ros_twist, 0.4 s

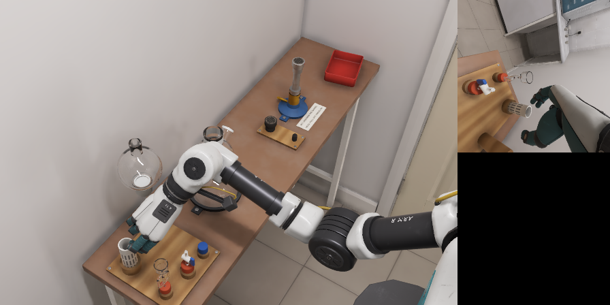R 615 -64 923, 59 -4 -80, -12 98 -13, 56, tips 15 11 125, 24 83 125, 6 83 125, -10 40 66, -21 39 60. Base. Camera 136 396 1872, 34 -58 -74, -86 -50 0

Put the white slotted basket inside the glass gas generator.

twist: {linear: {x: 0.033, y: 0.062, z: -0.014}, angular: {x: 0.26, y: 0.18, z: -0.65}}
gripper: {position: 0.057}
thumb: {thumb_x: 0.000, thumb_y: 0.000, thumb_z: 0.000}
index: {index_x: 0.000, index_y: 0.000, index_z: 0.000}
middle: {middle_x: 0.000, middle_y: 0.000, middle_z: 0.000}
ring: {ring_x: 0.000, ring_y: 0.000, ring_z: 0.000}
little: {little_x: 0.000, little_y: 0.000, little_z: 0.000}
cmd_vel: {linear: {x: 0.000, y: 0.000}, angular: {z: 0.000}}
